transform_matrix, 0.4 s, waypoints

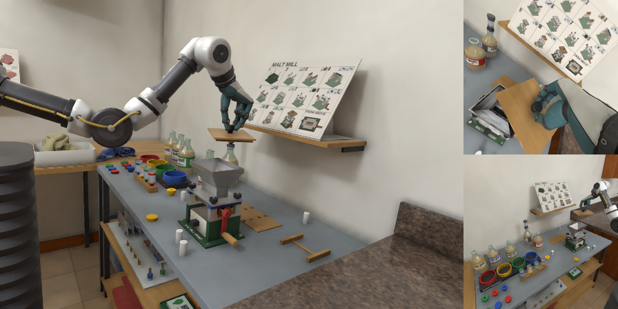R 639 -324 368, 1 9 -100, 99 10 2, 15, tips 13 32 124, 24 65 125, 6 59 124, -10 43 56, -22 42 51. Base. Camera 142 -1021 471, 57 79 -22, 82 -57 8
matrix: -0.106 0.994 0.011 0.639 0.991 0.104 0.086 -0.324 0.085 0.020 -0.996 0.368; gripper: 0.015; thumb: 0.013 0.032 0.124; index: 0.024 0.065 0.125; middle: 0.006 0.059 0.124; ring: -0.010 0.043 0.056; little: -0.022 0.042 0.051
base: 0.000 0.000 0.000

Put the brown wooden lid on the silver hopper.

matrix: -0.495 0.868 0.038 0.643 0.869 0.494 0.022 -0.259 0.000 0.044 -0.999 0.339; gripper: 0.000; thumb: 0.016 0.051 0.117; index: 0.022 0.055 0.122; middle: 0.006 0.052 0.120; ring: -0.010 0.044 0.055; little: -0.021 0.041 0.052
base: 0.000 0.000 -0.001
